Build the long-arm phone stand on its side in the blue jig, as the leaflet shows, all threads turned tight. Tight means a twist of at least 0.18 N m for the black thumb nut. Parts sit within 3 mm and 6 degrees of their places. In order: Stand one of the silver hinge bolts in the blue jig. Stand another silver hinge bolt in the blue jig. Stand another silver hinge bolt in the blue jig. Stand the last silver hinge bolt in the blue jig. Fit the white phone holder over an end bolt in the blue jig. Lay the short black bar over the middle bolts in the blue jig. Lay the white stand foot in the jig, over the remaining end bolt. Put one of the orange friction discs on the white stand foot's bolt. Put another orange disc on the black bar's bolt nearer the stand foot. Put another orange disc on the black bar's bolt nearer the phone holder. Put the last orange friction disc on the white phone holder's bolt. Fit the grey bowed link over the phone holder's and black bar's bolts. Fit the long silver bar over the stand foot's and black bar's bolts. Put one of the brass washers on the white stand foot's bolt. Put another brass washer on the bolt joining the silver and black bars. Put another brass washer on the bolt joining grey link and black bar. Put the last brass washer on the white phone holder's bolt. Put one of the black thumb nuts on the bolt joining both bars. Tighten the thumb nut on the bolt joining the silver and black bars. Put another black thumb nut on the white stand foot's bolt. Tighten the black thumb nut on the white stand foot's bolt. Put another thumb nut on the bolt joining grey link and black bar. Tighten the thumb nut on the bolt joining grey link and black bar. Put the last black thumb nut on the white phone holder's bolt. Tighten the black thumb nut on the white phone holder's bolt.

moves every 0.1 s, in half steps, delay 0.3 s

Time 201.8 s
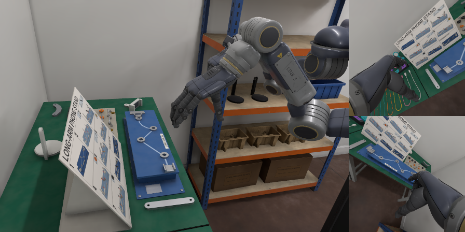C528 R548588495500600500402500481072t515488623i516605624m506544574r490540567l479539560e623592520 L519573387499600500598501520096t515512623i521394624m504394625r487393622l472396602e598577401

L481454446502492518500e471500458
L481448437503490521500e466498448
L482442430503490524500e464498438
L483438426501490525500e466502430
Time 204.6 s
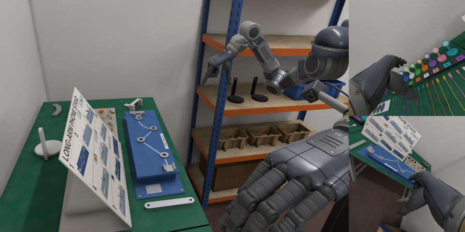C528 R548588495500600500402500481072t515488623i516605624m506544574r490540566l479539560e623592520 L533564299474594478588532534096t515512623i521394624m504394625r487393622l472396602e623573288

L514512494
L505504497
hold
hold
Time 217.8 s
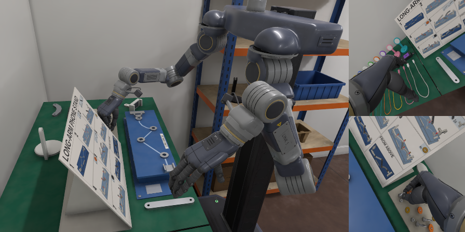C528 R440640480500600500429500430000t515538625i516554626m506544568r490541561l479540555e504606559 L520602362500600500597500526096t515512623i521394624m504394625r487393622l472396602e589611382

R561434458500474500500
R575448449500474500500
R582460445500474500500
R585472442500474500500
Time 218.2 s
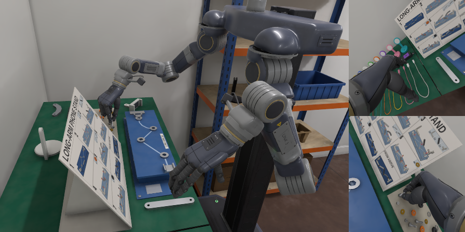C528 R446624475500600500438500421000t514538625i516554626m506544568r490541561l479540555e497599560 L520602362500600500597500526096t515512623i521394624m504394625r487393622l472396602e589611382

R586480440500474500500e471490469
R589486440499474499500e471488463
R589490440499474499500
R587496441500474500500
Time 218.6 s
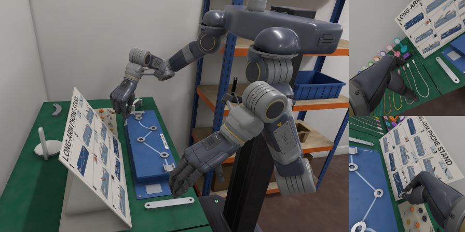C528 R464616462499600500456500410000t514538625i516554626m506544568r490541561l479540555e491597554 L520602362500600500597500526096t515512623i521394624m504394625r487393622l472396602e589611382

R587500441500474500500
R579504445500476500500
R570508452499478499500
R553510465499482499500
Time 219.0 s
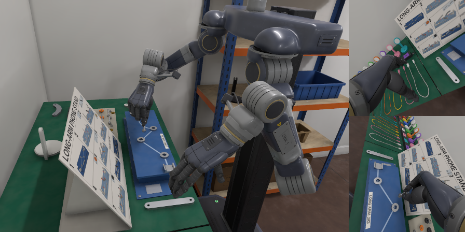C528 R484615449500600500475500403000t514538625i516554626m506544568r490541561l479540555e486596543 L520602362500600500597500526096t515512623i521394624m504394625r487393622l472396602e589611382

R537510477500488500500
R521506489t503507498i501494498r500501499
hold
hold
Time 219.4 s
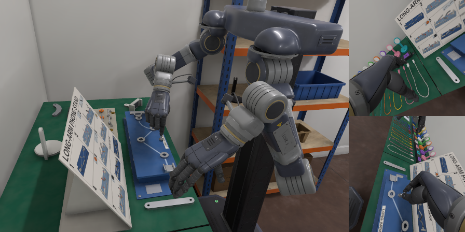C528 R498617439500600500490500401000t514538625i516554626m506544568r490541561l479540555e484596534 L520602361500600500597500526096t515512623i521394624m504394625r487393622l472396602e589611382

hold
R502504504496514502500e505506507
R502508504493528502500
R502508504493536502500
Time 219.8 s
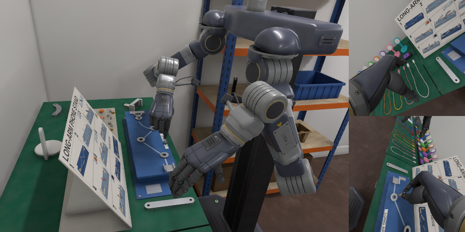C528 R499617438500600500491500400000t516538625i516555626m506544568r490541561l479540555e484596533 L520602361500600500597500526096t515512623i521394624m504394625r487393622l472396602e589611382

R502508504493540502500
R502508504493536502500
R502510504495530503500
R503510503496522502500
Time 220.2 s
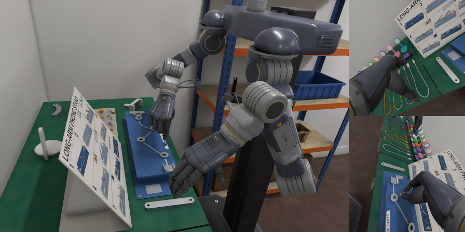C528 R499619438498600496469496405000t516538625i516555626m506544568r490541561l479540555e488602534 L520602362500600500597500526096t515512623i521394624m504394625r487393622l472396602e589611381

R503512503499514501500
R500522503
R500532503500502500500t500507498i501493498e512508514
R501530501e511506515
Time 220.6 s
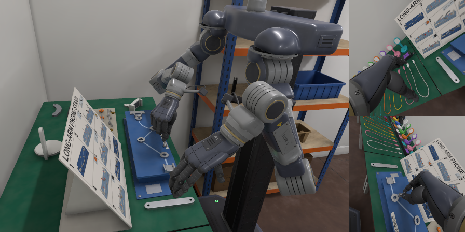C528 R499621438496600493451492413000t516538625i516555626m506544568r490541561l479540555e492605533 L520602361500600500597500526096t515512623i521394624m504394625r487393622l472396602e589611381

R503522503
R503512503
R500506503
hold
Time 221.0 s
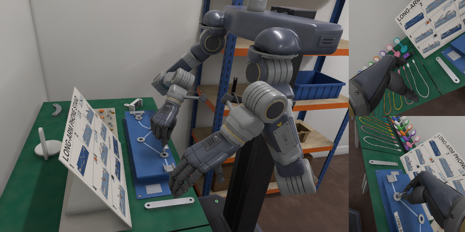C528 R499628438496600493449492415000t515539625i516555626m506544568r490541561l479540555e495608535 L520602361500600500597500526096t515512623i521394624m504394625r487393622l472396602e589611382

hold
hold
R501500501
hold
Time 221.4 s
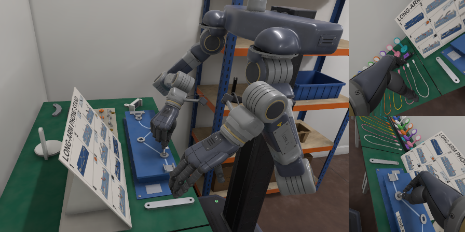C528 R499629438496600493449492414000t515539625i516555626m506544568r490541561l479540555e495608536 L520602361500600500597500526096t515512623i521394624m504394625r487393622l472396602e589611382

R501502501
R501502501
R501502501
R503504503t502505498i501494498
Rt500502500i500498500
R500500503t500499500i500501500
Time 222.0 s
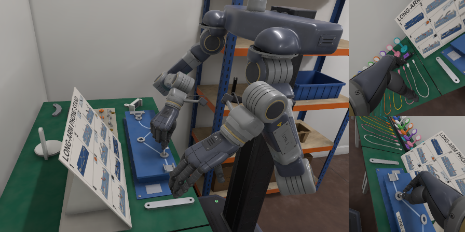C528 R499630438496600493449492414000t515539625i516555626m506544568r490541561l479540555e495608536 L520602361500600500597500526096t515512623i521394624m504394625r487393622l472396602e589611382

Rt500498500i500502500
Rt500497500i500503500
Rt500496500i499504500
Rt500492499i499509499m500500502r500500502l500500502
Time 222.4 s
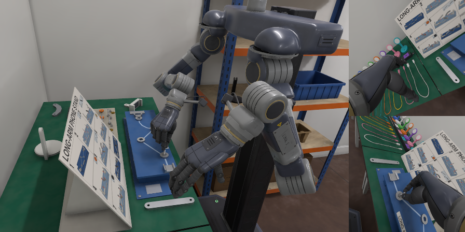C528 R499630438496600493449492414000t514537625i516556626m506544568r490541561l479540555e496608536 L520602361500600500597500526096t515512623i521394624m504394625r487393622l472396602e589611382

Rt500494499i499507499m500499503
Rm500499504
Rt501499500i500501500r500500502l500500502
Rm500500502
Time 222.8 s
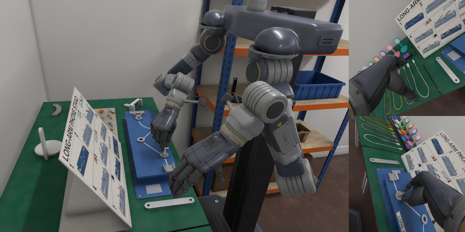C528 R499630438496600493449492414006t514532625i515561626m506544569r490541562l479540556e496608536 L520602361500600500597500526096t515512623i521394624m504394625r487393622l472396602e589611382

Rm500501502r499500502
Rl500499501
Rr500499501
Rr500499501
R501498501l501500501
R501488501e497488497 L500488503e499490499
R501474501e499474499 L501472501e499474499
R502460504e499462499 L503458503e500460497
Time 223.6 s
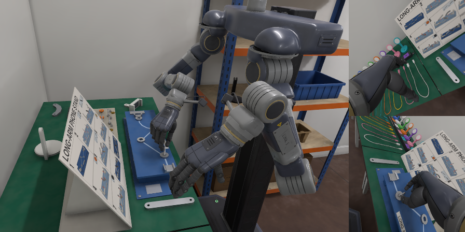C528 R499630438496600493449492414010t515529624i515564625m506544574r490540565l478539559e496608536 L520602361500600500597500526096t515512623i521394624m504394625r487393622l472396602e589611382

R502450504e496458496 L503450503e500454492
R501450501e496458496 L502450504e498454490
R501456501e498460496 L500456503e498458496
R500462503e500460500 L501460501e499462501
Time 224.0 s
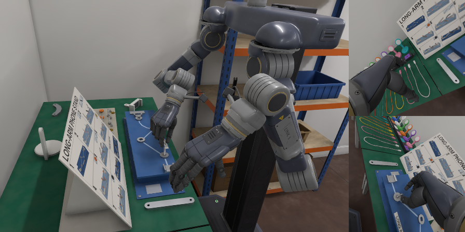C528 R499623438496600493449492414010t515529624i515564625m506544574r490540566l479539560e495601536 L520595361500600500597500526096t515512623i521394624m504394625r487393622l472396602e589603380

R500468503e503462503 L501466501e499466507
R501480501e506470505 L502480504e501476514
hold
hold
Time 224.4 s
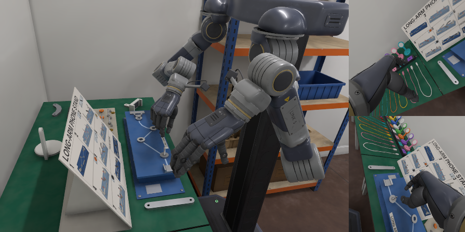C528 R499615438496600493449492414010t515529624i515564625m506544574r490540566l479539560e495594535 L520586361500600500597500526096t515512623i521394624m504394625r487393622l472396602e589596380

L501498501
hold
hold
R498482509500502500500
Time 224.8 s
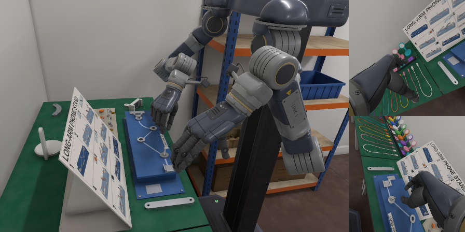C528 R499613438496600493449492415010t515529624i515564625m506544574r490540566l479539560e496590536 L520584362500600500597500526096t515512623i521394624m504394625r487393622l472396602e589593382

R491468519
R471472536501504499500
R451484555501508499500i500499500
R439492568501512499500t500505499i500495499m500500499r500500499l500500499e515490567
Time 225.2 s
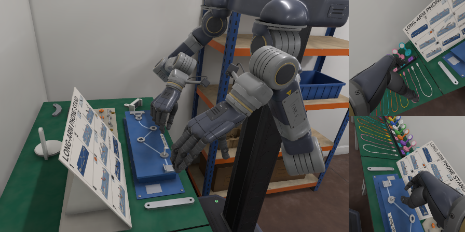C528 R499611438496600493448492415010t515529624i515564625m506544574r490540566l479539560e495590536 L520584361500600500597500526096t515512623i521394624m504394625r487393622l472396602e589593381

R435496573503512500500t500502500i500498500m499500500r500500501l500499500e518488570
R432502576503512500500t500504499i500496499m500500499r500500499l500500499e524486570
R432506576501512499500t500500501i500501500m500500501r500500501l500500501
R432508573501512499500
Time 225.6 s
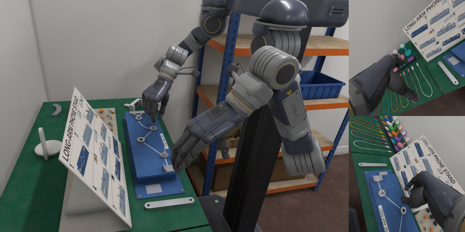C528 R487607451497600494442493419006t515531624i515561625m506544574r490540565l479539559e498587550 L520584362500600500597500526096t515512623i521394624m504394625r487393622l472396602e589593382

R432510573503512500500
R430514575503512500500
R432518573501512499500l501500499e526484542
R435520573501512499500
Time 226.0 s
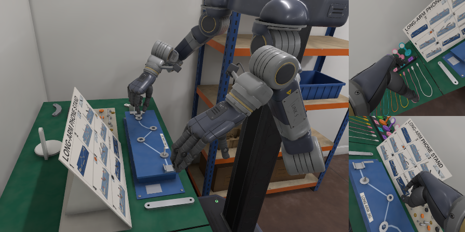C528 R473608465497600496436495423005t515532625i516561625m506544574r490540566l478539560e503586561 L520584362500600500597500526096t515512623i521394624m504394625r487393622l472396602e589593382

R435524573501512499500
R434530570501512499500
R436536569503512500500
R437542567503512500500
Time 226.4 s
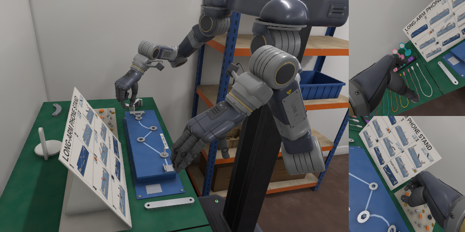C528 R456613484498600498428497430006t515532625i516562625m506544575r490540566l479539559e511582572 L520584362500600500597500526096t515512623i521394624m504394625r487393622l472396602e589593382

R443548564501512499500e506496508
R452552554501510499500
R461552543501510499500
R473546530500508500500
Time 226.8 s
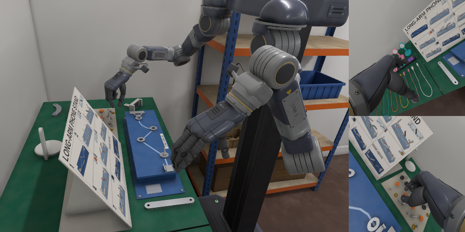C528 R441622499499600499422499437006t515532625i516562625m506544575r490540566l479539559e513582574 L520584362500600500597500526096t515512623i521394624m504394625r487393622l472396602e589593382

R484536518501504501500
R495518509501502501500
R500504503
hold
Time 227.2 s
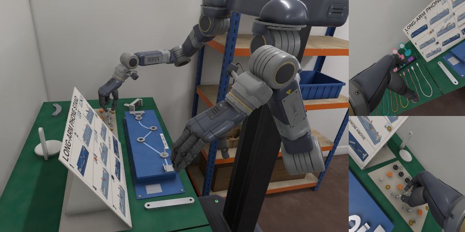C528 R434632507501600500419500442006t515532625i516562625m506544575r490540566l479539559e514583573 L520584362500600500597500526096t515512623i521394624m504394625r487393622l472396602e589593382

hold
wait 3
R504498498
hold
hold
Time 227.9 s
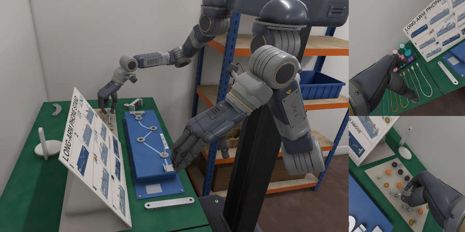C528 R433635508500600500418500443006t515532625i516562625m506544575r490540566l479539559e514583573 L520584362500600500597500526096t515512623i521394624m504394625r487393622l472396602e589593382

hold
R501512501
R501522501500502500500
R500524500
R501522501
